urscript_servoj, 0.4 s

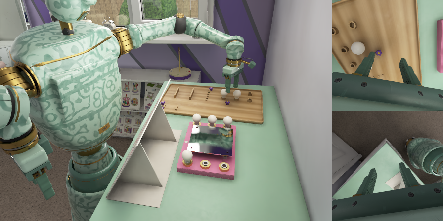R joints 141 77 -116 120 -117 120 100, 395 -373 282, 0 0 -100, -99 17 0, 53. L joints 115 70 -123 75 -103 85 -34, 493 542 123, 2 -2 -100, -19 -98 2, 58. Torso joints 275. Base. Camera 855 -509 700, -50 68 -54, 83 56 -7
servoj([2.4576, 1.3496, -2.0326, 2.0922, -2.0420, 2.0997, 1.7508]) # right
rq_move(132) # right
servoj([2.0054, 1.2234, -2.1505, 1.3118, -1.8046, 1.4847, -0.5909]) # left
rq_move(120) # left
set_torso([0.275])
set_base([0.000, 0.000, 0.0000])

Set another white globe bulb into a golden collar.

servoj([2.4573, 1.3493, -2.0331, 2.0910, -2.0424, 2.0996, 1.7498]) # right
servoj([1.8464, 1.1574, -2.1117, 0.9093, -1.6506, 1.4581, -0.8566]) # left
set_base([0.000, 0.000, 0.0004])
